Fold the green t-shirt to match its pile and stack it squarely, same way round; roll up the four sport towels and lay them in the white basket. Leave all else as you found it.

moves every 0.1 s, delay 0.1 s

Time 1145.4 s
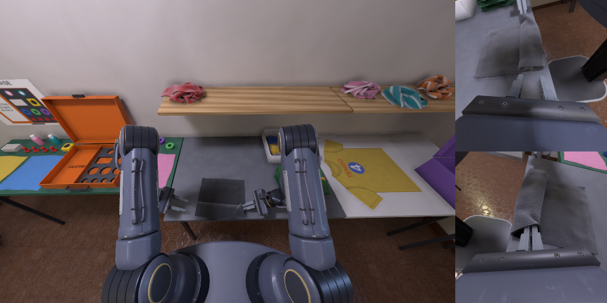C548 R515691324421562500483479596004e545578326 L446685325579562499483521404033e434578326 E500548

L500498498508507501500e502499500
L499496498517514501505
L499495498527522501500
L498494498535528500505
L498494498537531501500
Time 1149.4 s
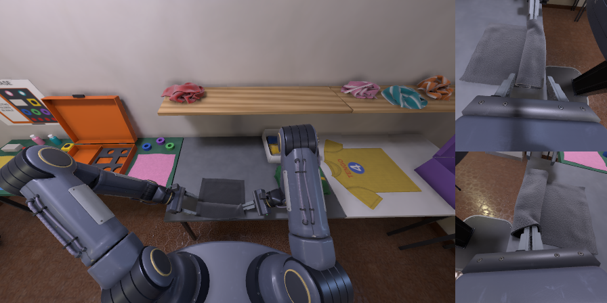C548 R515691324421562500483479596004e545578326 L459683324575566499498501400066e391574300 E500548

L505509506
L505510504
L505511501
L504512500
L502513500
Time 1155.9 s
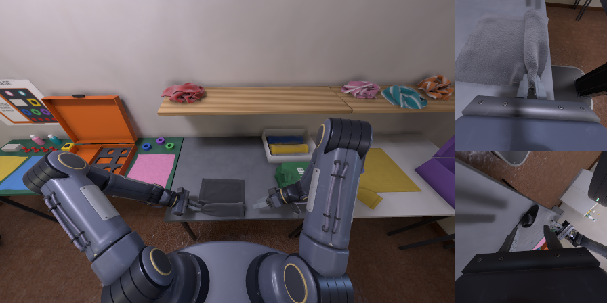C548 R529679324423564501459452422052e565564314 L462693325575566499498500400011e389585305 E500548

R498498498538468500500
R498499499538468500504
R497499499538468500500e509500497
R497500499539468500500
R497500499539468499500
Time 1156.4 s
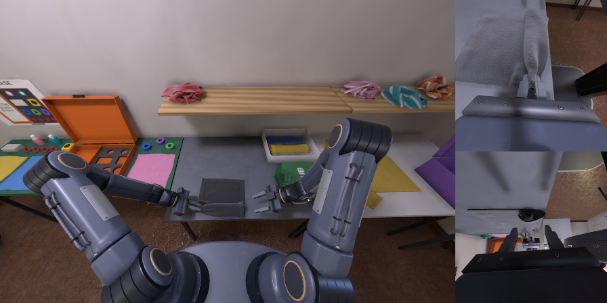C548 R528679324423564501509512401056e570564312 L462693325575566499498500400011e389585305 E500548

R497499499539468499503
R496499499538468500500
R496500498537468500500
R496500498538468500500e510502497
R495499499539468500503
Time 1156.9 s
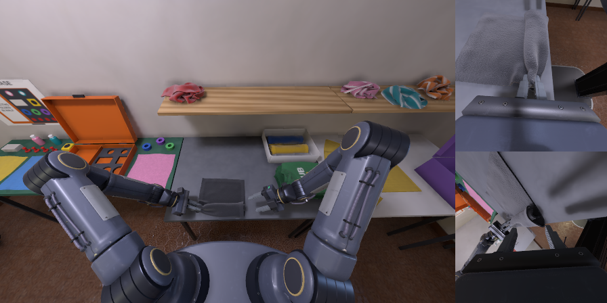C548 R526679323423564501559571462059e578565309 L462693325575566499498500400011e388585305 E500548

R495499499539468499500
R495500498538468499500
R495500498538468499500
R495501499537468499500
R494501499538468499500
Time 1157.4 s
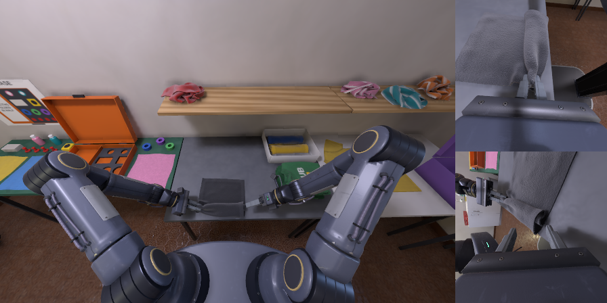C548 R523679323424565501556564552062e586567306 L462693325575566499498500400011e388585305 E500548

R493502499538468499500e512508498
R492503498538468499500
R490504498537468499500
R490505499529474500500
R492505499521482500500
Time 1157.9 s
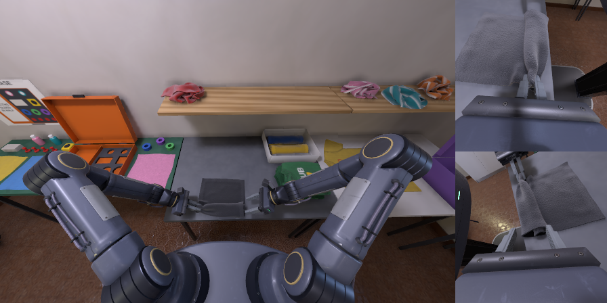C548 R518681323425566501514515598062e592571305 L462693325575566499498500400011e388585305 E500548

R496503499512490500500
R499501499
hold
hold
R498500502
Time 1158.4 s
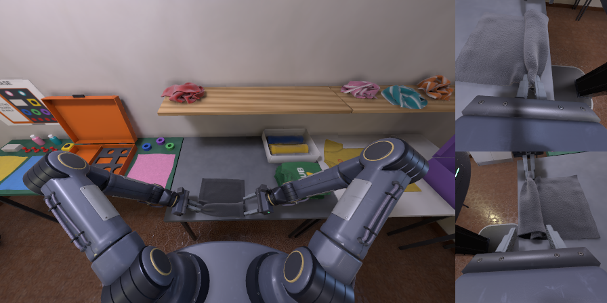C548 R517683323424566501501500600062e595575306 L462693325575566499498500400011e388585305 E500548

R495502504500501500504
R493505506
R493508506500500500503
R493510504
R494512501
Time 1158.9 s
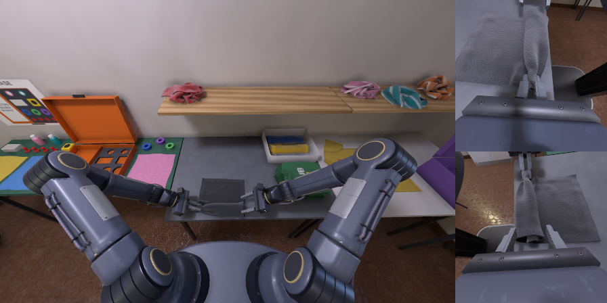C548 R514686326424565501502500600066e594578309 L462693325575566499498500400011e388585305 E500548

R497513500
R499514500e508519505
R499511500
R500508499
R500503499
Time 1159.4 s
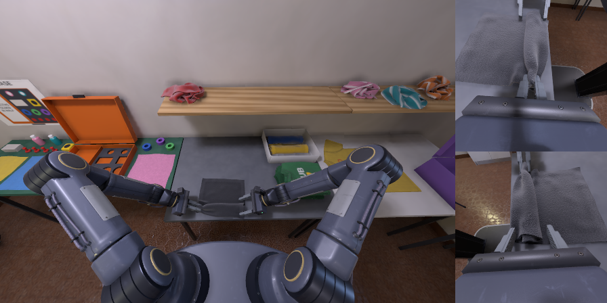C548 R512693326424565501502500600065e597588313 L462693325575566499498500400011e388585305 E500548

hold
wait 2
R500500498500501500486
R500500497500501500473
R501500496e505504497
R501500496500500500460e505503497
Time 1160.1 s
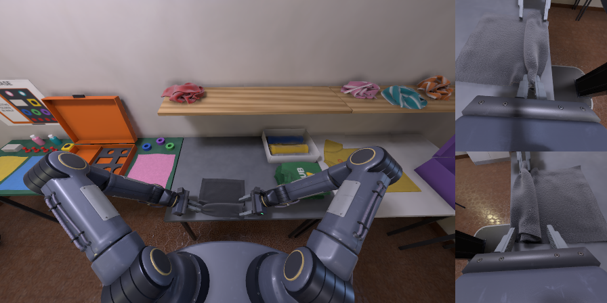C548 R512693325424565502503500600060e598590312 L462693325575566499498500400011e388585305 E500548

R500500496e504503498
R500500497500500500490e504503498
R500500497500500500490
R500500497501500500490
R500500498501500499490
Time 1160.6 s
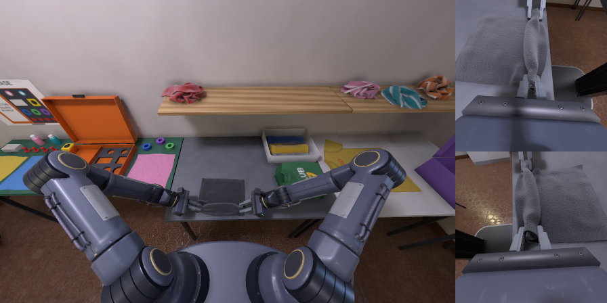C548 R512693324424565502503501600025e600590311 L462693325575566499498500400011e388585305 E500548

hold
R500500500500500500494
R500500500500500500491
R500500500500500500493
R500500500500500500494
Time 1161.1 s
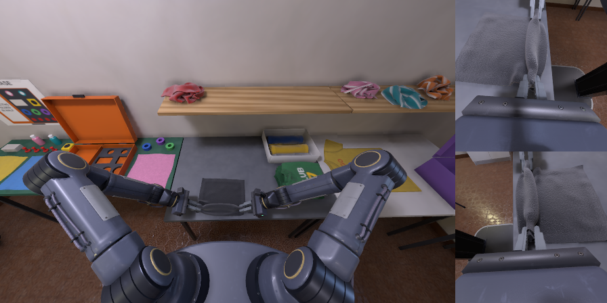C548 R512693324425566502503500600011e600590311 L462693325575566499498500400011e388585305 E500548

R501500500500500500495
R501501499500500500495
R500501499501500499495
hold
hold
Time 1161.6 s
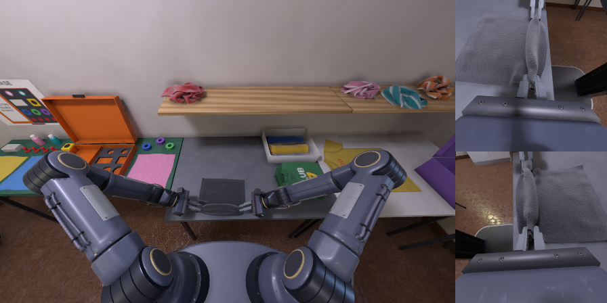C548 R512693324424565502503500600010e600591311 L462693325575566499498500400011e388585305 E500548

hold
hold
R500491500500499502500 L500491500500500498500
R500480502500499505500 L500480501500500496500
R500468504500499508500 L501468503500500492500
R499459506500499512500 L502459505500500488500e498483485
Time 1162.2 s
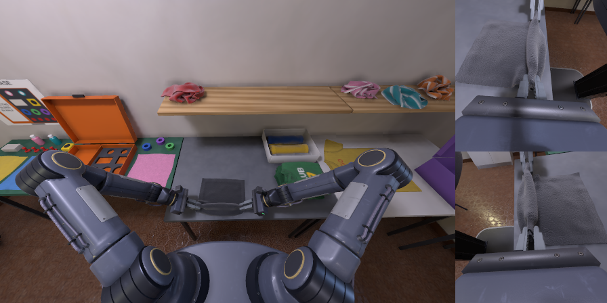C548 R512685325420560501502501600010e600585307 L462685326579561499498500400010e388580302 E500548

R499455508500499514500 L501455507500500486500e499484485
R499455511500499515500 L500454509500499485500e498487486
R499456511501500514500 L500455509500499485500
R499456511501500514500 L501455510500500486500
R499455512500500514500e501489489 L501456511500500487500
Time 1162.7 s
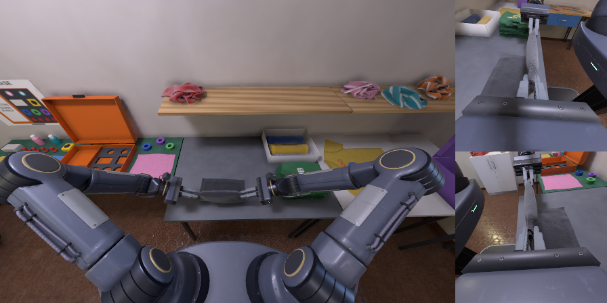C548 R512664330409541501501500600009e602578301 L462664330591541499499500400010e388574295 E500548

R499456512500500513500 L501457512500500487500
R498456513500500513500 L500456513500500487500
R499458512500500512500 L500457512500500488500
R500466510500500510500 L501465510500499490500
R500475507500500508500 L500476508500499492500
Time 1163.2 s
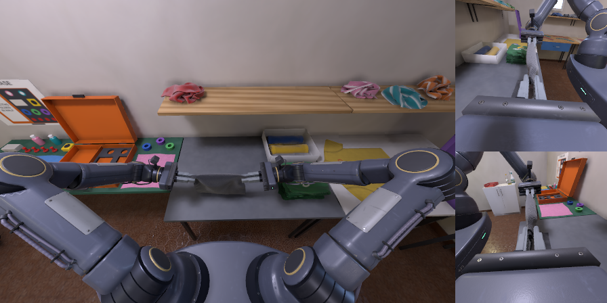C548 R511639338402518500500501600009e603572295 L462639338598519499499500400009e388569290 E500548

R500486504 L500486504500500495500
hold
L500499499
hold
hold
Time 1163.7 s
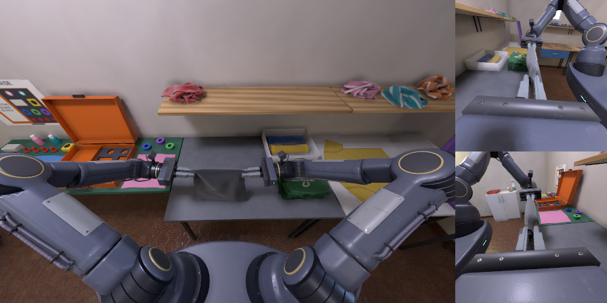C548 R511636339401514500500501600009e603572294 L462636339599514499499500400009e388569290 E500548

hold
hold
hold
hold
hold
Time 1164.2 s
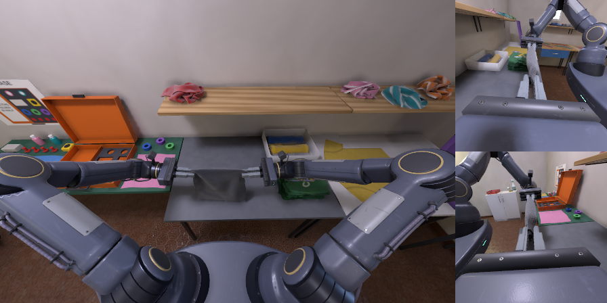C548 R511636339401514500500501600009e603572294 L462636339599514499499500400009e388569290 E500548

hold
hold
hold
hold
hold
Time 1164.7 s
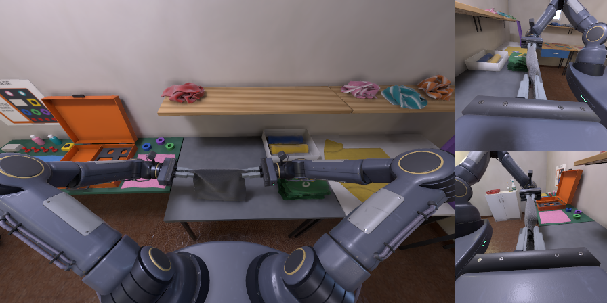C548 R511636339401514500500501600009e603572294 L462636339599514499499500400009e388569290 E500548

hold
hold
hold
hold
hold
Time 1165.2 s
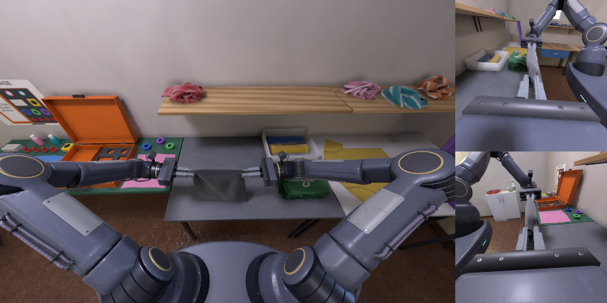C548 R511636339401514500500501600009e603572294 L462636339599514499499500400009e388569290 E500548

hold
R500499499494501500500 L500498500493499500500
R500498500487502501500 L499497501486498500500
R501496502479503501500 L499496502479497499500
R501495503472504501500 L499496503472496499500
R500495503470505501500 L499496504469496499500
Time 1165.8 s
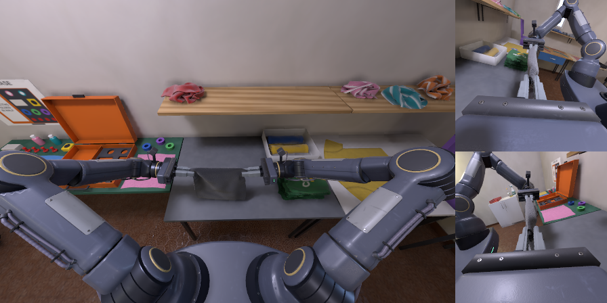C548 R511635340401513500504525597009e602571295 L462635340599514499502476403009e389568290 E500548

R500496503469505501500 L500496503469496499500
R501497503469504501500 L500497503469495499500
R501498503469504501500 L499498503469495499500
R500499502469504501500 L499499503469496500500
R500499502469504501500 L500499503469497500500
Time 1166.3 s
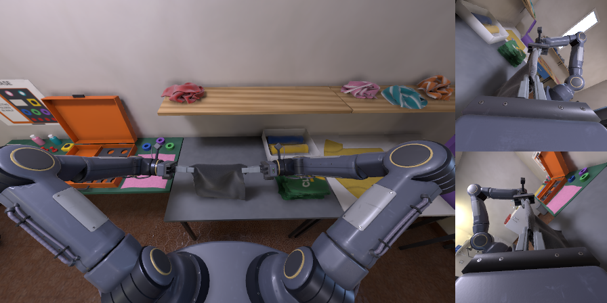C548 R511634342401512501510578562009e597568297 L462633343599512499509422438008e393566293 E500548

R501500503469504500500 L500500503469497499500
R501501503469503500500 L499501503469496499500
R500501503469503501500 L499501503469496499500
R500501503468504501500 L499501503468496499500
R501500502469504501500 L500501502469497499500
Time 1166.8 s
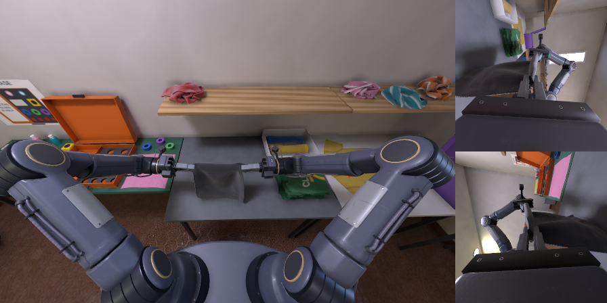C548 R511634344401511501511598514009e594567299 L462634345599511499511402486008e395566296 E500548

R501500502469504501500 L500500501469497500500
R501501502469504501500 L499500502468497500500
R501501502469503501500 L499500502469497499500
R501500502468503501500 L499501502468496499500
R501500501468503501500 L499500502469496500500
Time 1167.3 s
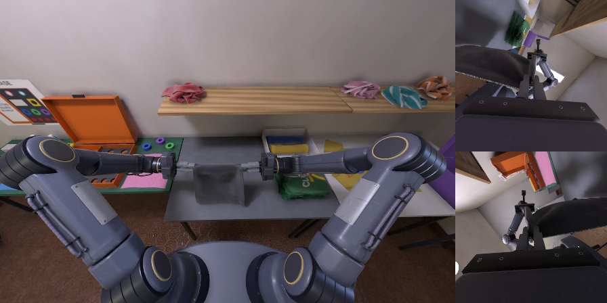C548 R511635346400509501507587451009e591567302 L462635346600509499509414550008e398566300 E500548

R501500501469503500500 L499500501469497500500e508499507
R501500502468503500500 L499500502468497499500
R501501503469503501500 L499501502469497499500
R501501502469503501500 L499501502469497499500
R501501502468503501500 L499501502468497500500
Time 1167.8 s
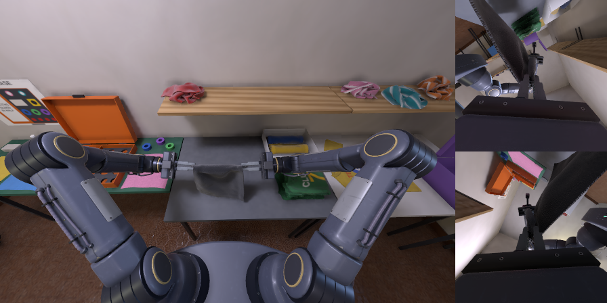C548 R511635347400508501503550414009e589567304 L461635348600508499505450587008e401566302 E500548

R500501502468503500500 L499501503469498500500
R501502503468502500500 L499501503469498499500
R501502503470502501500 L499501503470497499500
R501501502476502501500 L499501502475498500500
R501500501482502500500 L500501501482499500500
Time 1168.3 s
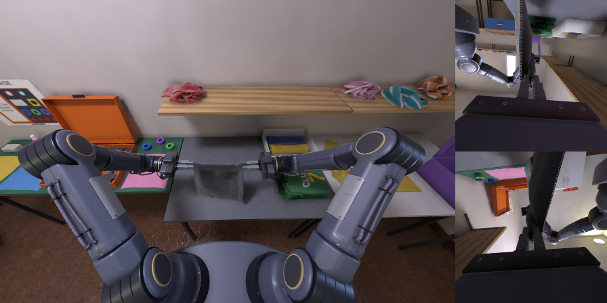C548 R511637349400507501498492400009e586568307 L461636350600507499500509600008e404567306 E500548

R501500500490501500500 L500500500490499500500
hold
hold
hold
hold
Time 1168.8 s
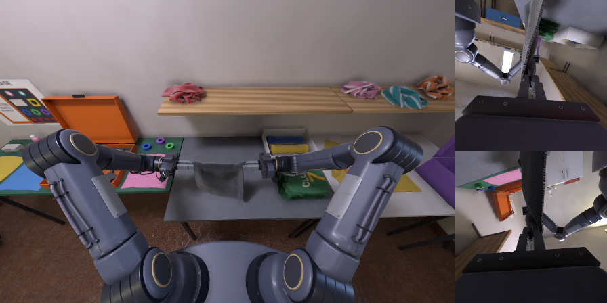C548 R511637349400507501498484401009e585568307 L461637350600507499500517598008e404568306 E500548

hold
hold
hold
L499500499
hold
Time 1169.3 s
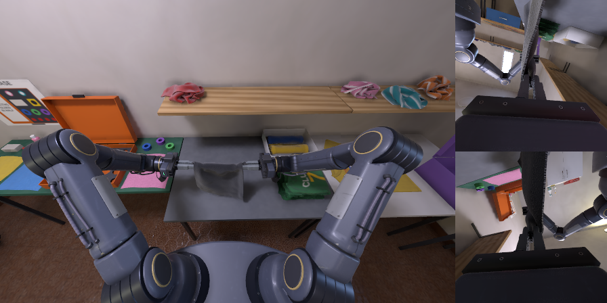C548 R511637349400507501498484401009e585568307 L461637350600507499500517599008e404568306 E500548

hold
hold
hold
hold
hold
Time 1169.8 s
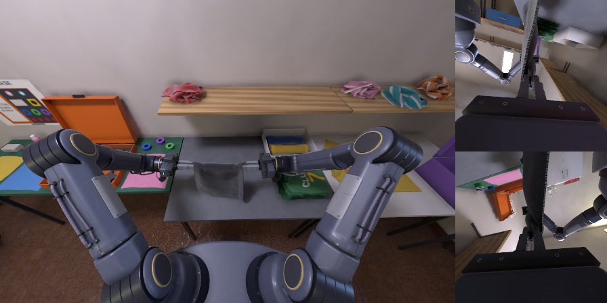C548 R511637349400507501498484401009e585568307 L461637350600507499500517599008e404568306 E500548

hold
hold
hold
hold
hold
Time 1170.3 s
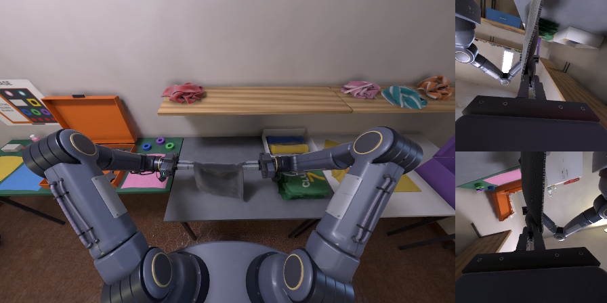C548 R511637349400507501498484401009e585568307 L461637350600507499500517599008e404568306 E500548

hold
hold
hold
hold
hold
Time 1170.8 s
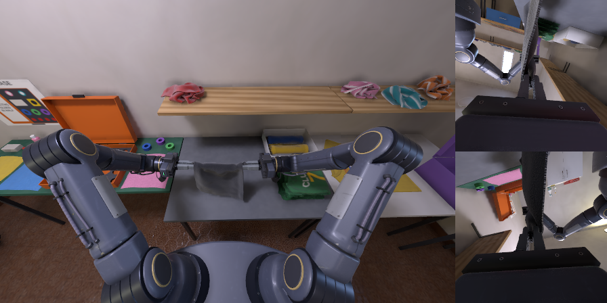C548 R511637349400507501498484401009e585568307 L461637350600507499500517599008e404568306 E500548

hold
hold
hold
hold
hold
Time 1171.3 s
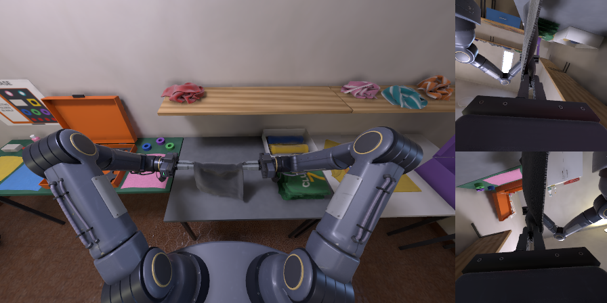C548 R511637349400507501498484401009e585568307 L461637350600507499500517599008e404568306 E500548

hold
hold
hold
hold
hold
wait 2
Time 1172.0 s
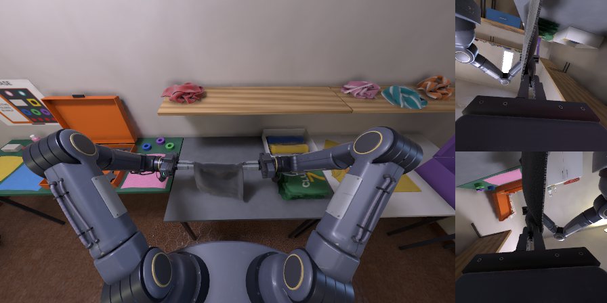C548 R511637349400507501498484401009e585568307 L461637350600507499500517599008e404568306 E500548

hold
R501500501493501500500 L500499500493500500500
R501500503485501500500 L499500503486499500500
R500500505477501500500 L499500505478498500500
R500500507471502499500 L499500507472498500500
R501500507469502499500 L499501507470498500500
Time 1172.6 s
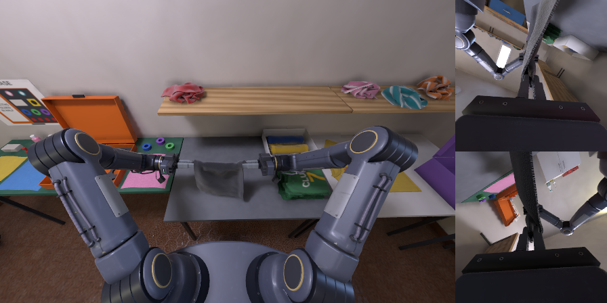C548 R511637351400507501496459409009e584568308 L461637352600507499498541591008e405568307 E500548

R500500508469502500500 L499501507469498500500
R500501508469502500500e490502507 L499501508469498500500
R500501508468502500500e490502507 L499501508468498500500
R500501508467503500500e492503507 L500500508468498501500
R501501507469503500500 L500500508469498501500
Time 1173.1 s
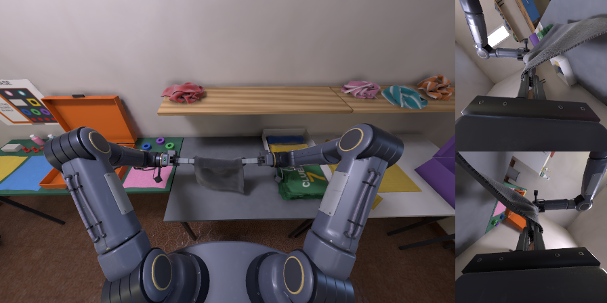C548 R511638357400507501493412452009e579569312 L461638357600507499495587549008e409570312 E500548

R501501507468502500500 L500501508468498500500
R500501508468502500500 L499501508468497500500
R500501509469502500500 L499501508469497500500
R500500508468503500500 L499501508468498500500
R500501508468503500500 L500501508468498500500
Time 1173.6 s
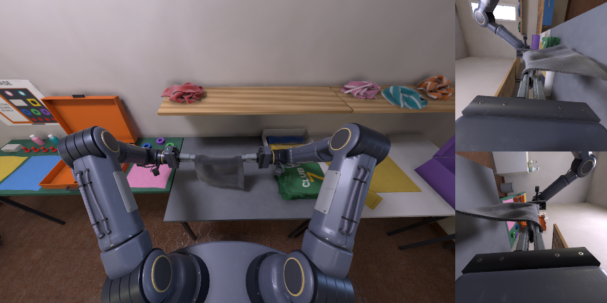C548 R511638361400507501493400503009e576570315 L461638362600507499493600497008e412572315 E500548

R500501509468502500500 L500501509468498500500e509506509
R500501509469502500500 L500501509469498500500
R500501509469502500500 L500501509469498500500
R500501507474502500500 L499501506475498500500
R500500504482502500500 L500500504482499500500
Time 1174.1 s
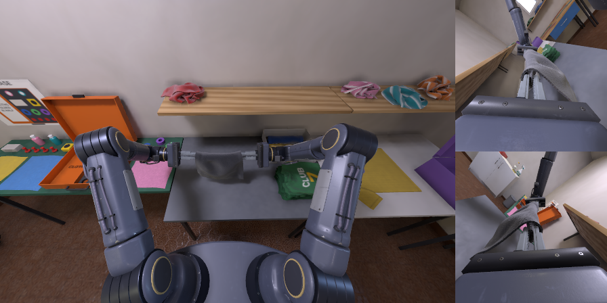C548 R511640367400507501495420560009e573573318 L461640367600507499494580440008e416575319 E500548

R500500501490501500500 L500500502490499500500
hold
R500499499499500500500
hold
hold
